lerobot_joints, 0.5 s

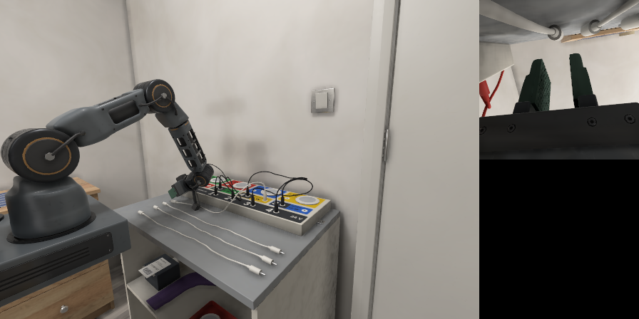R joints -4 58 96 69 66 28, 491 188 830, -17 85 -50, -98 -20 0, 26. Torso joints 512. Base. Camera -15 -639 1140, 74 65 -18, 66 -75 -3
{"j1.pos": -3.5, "j2.pos": 58.1, "j3.pos": 95.9, "j4.pos": 69.0, "j5.pos": 66.5, "j6.pos": 28.1, "grip.pos": 27, "t1.pos": 511.8, "forward.pos": 0.0, "left.pos": 0.0, "turn_left.pos": 0.0}

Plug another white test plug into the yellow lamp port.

{"j1.pos": -3.4, "j2.pos": 61.2, "j3.pos": 94.7, "j4.pos": 69.3, "j5.pos": 66.0, "j6.pos": 26.0, "grip.pos": 23, "t1.pos": 511.9, "forward.pos": 0.0, "left.pos": 0.0, "turn_left.pos": 0.0}
